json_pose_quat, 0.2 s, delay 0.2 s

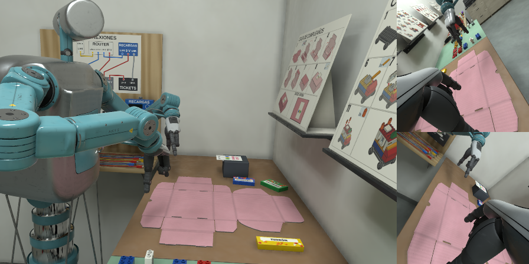R 404 -174 142, 3 8 -100, 34 94 9, 72, tips 15 -12 123, 16 105 124, 6 44 80. L 406 177 142, 3 -8 -100, -34 94 -9, 72, tips 15 12 123, 16 -105 124, 6 -44 74. Base. Camera 532 -1022 450, -2 98 -19, 100 3 4
{"right": {"position": [0.404, -0.174, 0.142], "rotation": [0.008, 0.175, 0.984, 0.044], "gripper": 0.072, "thumb": [0.015, -0.012, 0.123], "index": [0.016, 0.105, 0.124], "middle": [0.006, 0.044, 0.080]}, "left": {"position": [0.406, 0.177, 0.142], "rotation": [0.008, -0.173, 0.984, -0.044], "gripper": 0.072, "thumb": [0.015, 0.012, 0.123], "index": [0.016, -0.105, 0.124], "middle": [0.006, -0.044, 0.074]}, "base": [0.000, 0.000, 0.000]}

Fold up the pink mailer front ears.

{"right": {"position": [0.404, -0.174, 0.136], "rotation": [0.007, 0.168, 0.985, 0.044], "gripper": 0.069, "thumb": [0.015, -0.008, 0.124], "index": [0.016, 0.101, 0.125], "middle": [0.006, 0.044, 0.074]}, "left": {"position": [0.405, 0.176, 0.136], "rotation": [0.008, -0.167, 0.985, -0.044], "gripper": 0.068, "thumb": [0.015, 0.007, 0.124], "index": [0.016, -0.101, 0.125], "middle": [0.006, -0.044, 0.073]}}
